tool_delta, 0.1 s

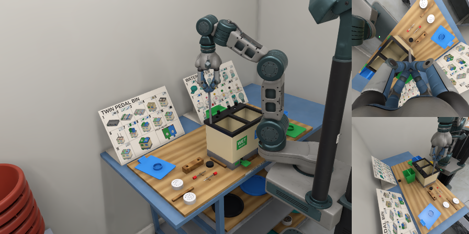R 92 514 1187, -2 100 1, -62 -2 78, 4, tips 0 -11 157, 12 0 157, 0 12 157, -11 0 157. Base. Camera 926, -5 48 88, 100 10 0

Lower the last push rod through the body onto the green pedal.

R453514491499500500496t500511494i482500490m500482490r517500490 B500500500
